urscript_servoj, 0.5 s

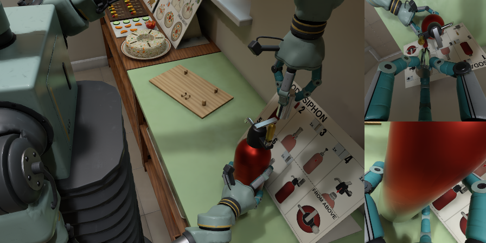R joints 8 7 -21 92 -131 35 -148, 548 2 100, 70 67 -24, 69 -72 0, 110, tips 0 -77 146, 48 30 148, -47 29 148. L joints 115 1 -111 61 -91 103 129, 567 -13 416, 0 0 -100, -30 96 0, 22, tips 0 17 147, 17 -10 146, -18 -11 146. Torso joints 441. Base. Camera 243 -505 850, 13 71 -69, 98 -18 0
servoj([0.1320, 0.1254, -0.3661, 1.6000, -2.2943, 0.6059, -2.5905]) # right
rq_move(58) # right
set_thumb([0.000, -0.077, 0.146]) # right
set_index([0.048, 0.030, 0.148]) # right
set_middle([-0.047, 0.029, 0.148]) # right
servoj([2.0044, 0.0241, -1.9386, 1.0676, -1.5886, 1.8039, 2.2483]) # left
rq_move(215) # left
set_thumb([0.000, 0.017, 0.147]) # left
set_index([0.017, -0.010, 0.146]) # left
set_middle([-0.018, -0.011, 0.146]) # left
set_torso([0.441])
set_base([0.000, 0.000, 0.0000])

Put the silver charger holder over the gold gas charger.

servoj([0.1317, 0.1283, -0.3678, 1.6000, -2.2838, 0.6005, -2.5980]) # right
rq_move(85) # right
set_thumb([-0.001, -0.056, 0.150]) # right
set_index([0.049, 0.016, 0.148]) # right
set_middle([-0.045, 0.015, 0.147]) # right
servoj([2.0088, 0.0085, -1.9298, 1.0786, -1.5863, 1.8032, 2.3036]) # left
rq_move(241) # left
set_thumb([0.000, 0.008, 0.143]) # left
set_index([0.007, -0.004, 0.141]) # left
set_middle([-0.007, -0.004, 0.141]) # left
set_base([0.000, 0.000, -0.0002])
